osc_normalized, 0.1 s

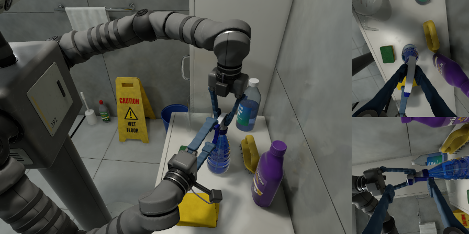R 574 -109 255, 54 84 0, 1 0 -100, 85. L 624 -31 246, 0 0 -100, 84 -54 0, 14. Camera 498 -550 711, -3 76 -65, 100 0 -5

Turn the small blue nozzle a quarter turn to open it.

[0.031, 0.040, 0.001, -0.007, -0.011, 0.012, 0.28, 0.000, 0.000, 0.000, 0.000, 0.000, 0.000, 1.00]
